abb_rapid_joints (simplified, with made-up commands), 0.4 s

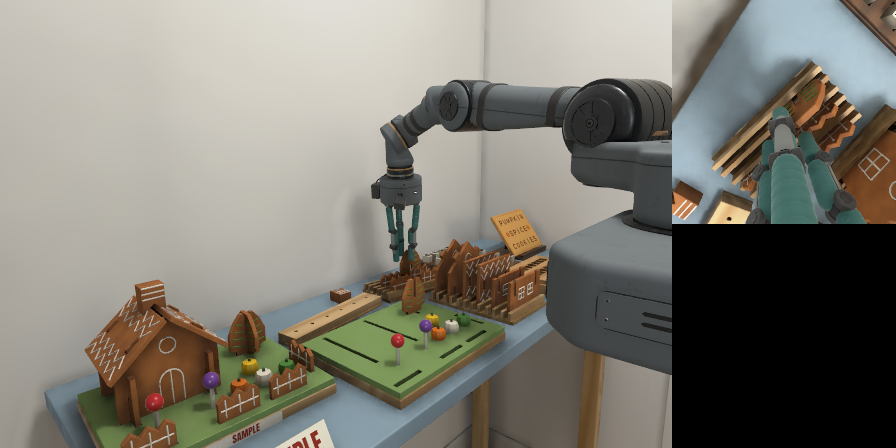R joints 41 -24 75 36 -27 76 -27, 688 -295 82, 6 -11 -99, -18 -98 10, 28. Torso joints 856. Base. Camera -9 572 381, 72 -66 -19, -68 -73 -4
MoveAbsJ [41.4,-23.7,74.9,35.6,-26.9,75.7,-26.9], v10, fine, tool0;
g_MoveTo 27.7;
Set_torso [855.9];
Set_base [0.0,0.0,0.0];

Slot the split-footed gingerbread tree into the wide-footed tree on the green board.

MoveAbsJ [41.0,-23.1,76.3,35.0,-26.5,74.6,-26.6], v30, fine, tool0;
